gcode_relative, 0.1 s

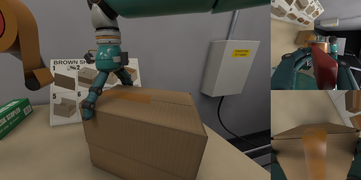R 478 60 167, 1 -2 -100, 93 -36 1, 126, tips 0 -101 127, 12 100 130, -12 99 131. L 395 353 401, 31 -83 -46, 7 -47 88, 16, tips 0 16 145, 12 -17 146, -12 -18 147. Base. Head 0 20. Camera 201 0 301, 94 0 -34, 0 -100 0

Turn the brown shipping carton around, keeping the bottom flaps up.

T1 G91 G1 X8.6 Y-6.5 Z0.1 A0.0 B-0.1 C-7.5 S126.1
T2 G91 G1 X0.0 Y0.0 Z0.0 A0.0 B0.0 C0.0 S1.4
